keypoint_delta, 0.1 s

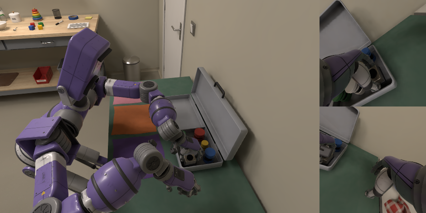R 73 660 341, 0 100 0, 100 0 -8, 57, tips 15 11 124, 24 83 125, 7 83 125, -10 40 66. L 141 772 551, -1 100 0, -98 -1 -18, 55, tips 15 -12 125, 24 -82 126, 6 -82 125, -10 -40 66. Base. Camera 1613, 0 64 77, 100 0 0

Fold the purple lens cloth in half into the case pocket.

R497501499495500500504500500t500500500i500500500m500500500r500500500 L500493500496501499504501501t500500500i500499500m500500500r500500500 B500500500
